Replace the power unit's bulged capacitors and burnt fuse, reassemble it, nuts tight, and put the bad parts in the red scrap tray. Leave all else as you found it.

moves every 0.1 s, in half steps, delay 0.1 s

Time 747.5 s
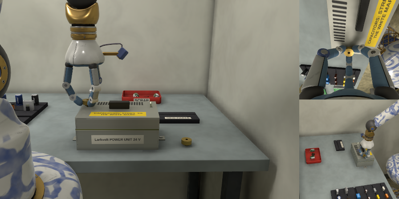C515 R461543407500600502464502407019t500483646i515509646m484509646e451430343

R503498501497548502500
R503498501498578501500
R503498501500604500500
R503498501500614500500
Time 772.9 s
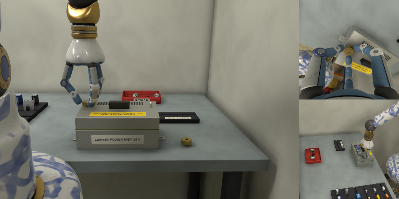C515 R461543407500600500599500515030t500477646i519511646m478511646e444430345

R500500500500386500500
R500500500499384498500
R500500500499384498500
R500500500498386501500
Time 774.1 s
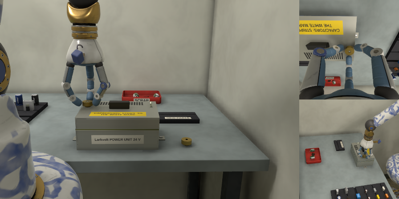C515 R461543407500600500407500536032t500476646i520512646m479512646e449430344

R500502500500386500500e498502501
R500502500500386500500
R500502500500386500500
R500502500500392500500
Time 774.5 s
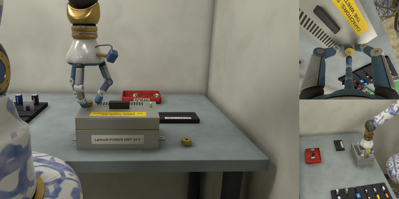C515 R461543407500600500412500452032t500476646i520512646m479512646e450430344

R500502500500432500500
hold
hold
R500500500500500500500
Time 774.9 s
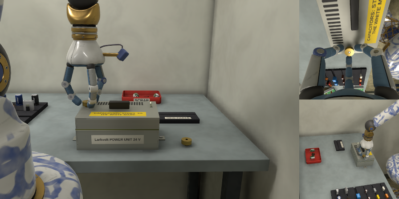C515 R461544407500600500448500415032t500476646i520512646m479512646e451430344

hold
Rt500502500i498499500m502499500
Rt500504500i496498500m504498500
Rm504498500
Rt500504500i496497500m504498500
R500498500500502500500t500504500i496497500m504498500
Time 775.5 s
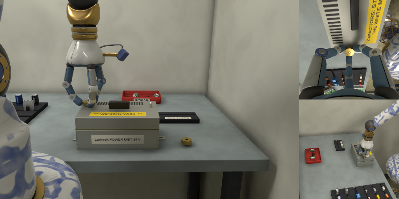C515 R461544407500600500448500415025t500480646i517510647m482510647e451430344

R500498500500504500500t500504501i501500500m500501500
R502500499500510500500t500499500i498499499m502500499
R502500499500542500500t500505497i490494495m510495495
R500500500500576500500t500511494i482490491m518489491
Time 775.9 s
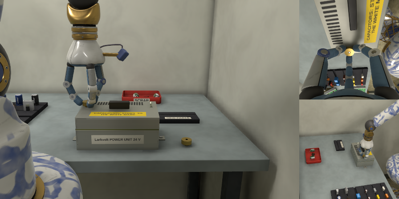C515 R461544407500600500441500419023t500482647i517510647m483510647e451430344

R500500500500590500500t500512495i483491491m517489491
R501500502500594500500t500513494i481491489m518488489
R501498502500594500500t500514493i479491488m520487488
R501498502500594500500i478490487m520486487
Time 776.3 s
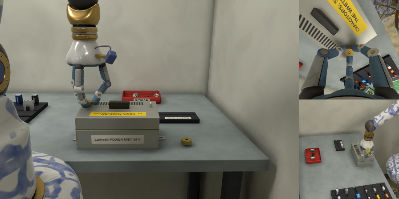C515 R461544407500600500403500474019t500484646i516507646m485510646e450430345

R501500502500594500500
R501498502500594500500
R501498502502594499500
R501498502502594499500
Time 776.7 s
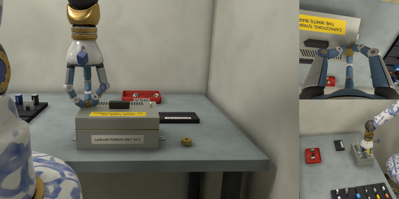C515 R461544407500600500410500544019t500484646i516507646m485510646e449430345

R501498502500594500500i477492487
R502498503500594500500
R504498503500594500500
R504498503502594499500
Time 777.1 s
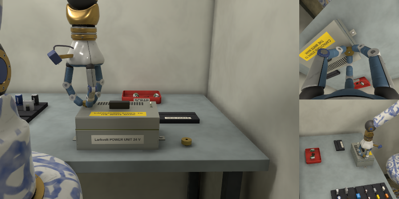C515 R461544407500600499461501592019t500483646i516507646m485510646e448430345

R503498501502592499500
R503498501502594499500
R503498501500594500500
R503498501501594502500m519485488
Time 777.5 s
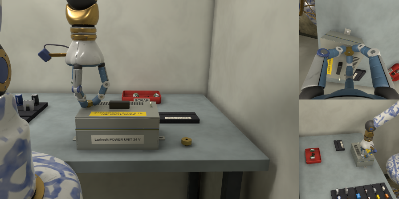C515 R461544407500600500530500595019t500483646i516507646m485510646e446430345

R504498500502594499500
R504498500502594499500
R503498501500594500500e488500502
R502498499500594500500t500515492i476493487
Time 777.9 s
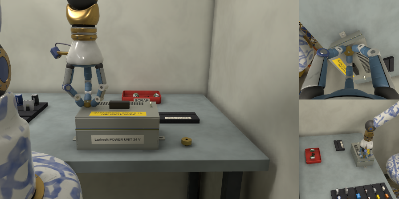C515 R461544407500600500585500553019t500483646i516507646m485509646e445430345

R502498499500594500500
R502498499500594500500t500510495i483497492m512489492
R502498499500594500500t500512495i483495492m512487492
R500498500502594499500
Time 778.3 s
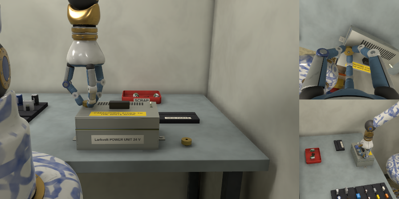C515 R461544407500600500599500485019t500482646i514509646m486510646e443431346

R500500500502594499500t500514493i482493490m513486490
R501500502500594500500t500516492i480492488m515483488
R501498502500594500500t500517492i478492488m515481488
R501498502500590500500m514480488
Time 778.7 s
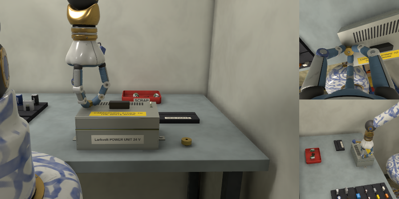C515 R461544407500600500565500424019t500482646i515506646m488513646e442431346

R499498498500570500500i479496489m514477487
R497498499500546500500i479500490m514476487
R500498500500534500500
R500498500500532500500t501516492i476503490m513475487
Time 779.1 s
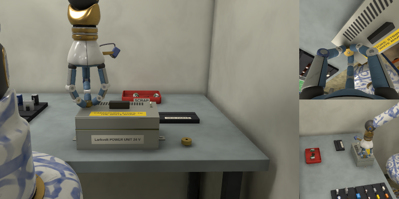C515 R461544407500600500524500403018t500483646i515501645m487513646e440431347

R499498498500532500500i476504489m512474486
R499498498500530500500
R500498500499518498500t501516492i475505489m512473486
R500500500500490500500t501516492i475506489
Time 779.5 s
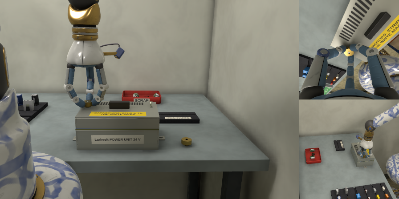C515 R461544407500600500503500400018t500483646i516501645m487513646e439431347

hold
Rt501515492i475507489
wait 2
Rt501509496i487500495m511488493
Rt500501500i499500500m501498500
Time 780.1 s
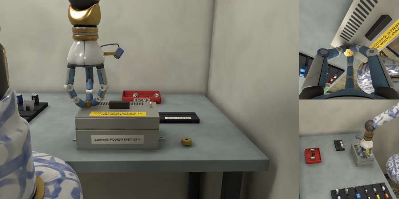C515 R461544407499600500510500401018t500483646i515503645m486512646e440431347

Rt500499500i501501500m499500500
Rt500498500i501502500m498500500
Rt500498500m497500500
Rt500498500i501503500m497500500
Rt500496500i504507500m495500500
